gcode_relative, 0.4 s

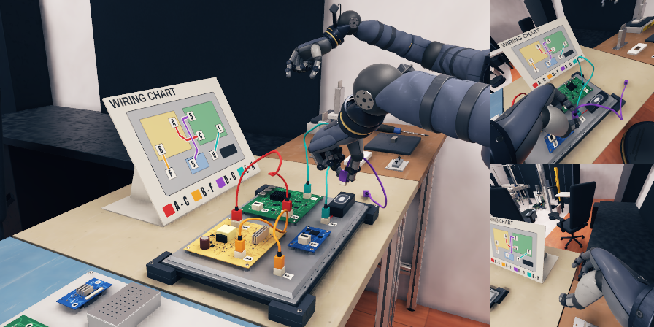R 603 -299 265, 11 60 -79, 98 -21 -2, 40, tips 15 9 124, 15 84 126, 7 44 74, -10 40 66, -22 39 59. L 425 270 156, -17 -33 -93, -85 53 -3, 4, tips 15 -33 124, 16 -59 125, 7 -46 63, -10 -43 56, -22 -42 51. Camera 383 1068 425, 26 -91 -31, -96 -28 0

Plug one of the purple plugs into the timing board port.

T1 G91 G1 X0.0 Y0.3 Z0.1 A0.0 B0.0 C0.0 S40.0
T2 G91 G1 X47.0 Y63.8 Z-21.1 A-8.1 B4.9 C12.2 S0.0
